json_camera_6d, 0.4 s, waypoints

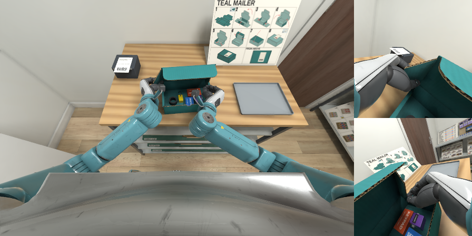R 129 -130 550, -25 -57 78, 96 -24 13, 0, tips 15 43 123, 21 52 125, 4 49 124. L -79 -163 561, 50 -47 72, 83 49 -25, 0, tips 16 -38 123, 20 -52 124, 4 -55 125. Base. Head 0 62. Camera 526, 0 -47 -88
{"right": {"position": [0.129, -0.130, 0.550], "rotation": [-0.116, -0.784, -0.610, 0.961, -0.244, 0.131], "gripper": 0.000, "thumb": [0.015, 0.043, 0.123], "index": [0.021, 0.052, 0.125], "middle": [0.004, 0.049, 0.124]}, "left": {"position": [-0.079, -0.163, 0.561], "rotation": [0.235, -0.731, -0.641, 0.833, 0.491, -0.255], "gripper": 0.000, "thumb": [0.016, -0.038, 0.123], "index": [0.020, -0.052, 0.124], "middle": [0.004, -0.055, 0.125]}, "base": [0.000, 0.000, 0.000], "head": [-0.001, 1.082]}

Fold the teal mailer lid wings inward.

{"right": {"position": [0.129, -0.131, 0.550], "rotation": [-0.117, -0.785, -0.609, 0.961, -0.245, 0.131], "gripper": 0.000, "thumb": [0.015, 0.047, 0.122], "index": [0.020, 0.050, 0.124], "middle": [0.005, 0.049, 0.124]}, "left": {"position": [-0.078, -0.161, 0.564], "rotation": [0.236, -0.735, -0.636, 0.832, 0.491, -0.260], "gripper": 0.000, "thumb": [0.015, -0.045, 0.122], "index": [0.020, -0.048, 0.123], "middle": [0.005, -0.048, 0.122]}, "base": [0.000, 0.000, 0.000], "head": [-0.002, 1.082]}
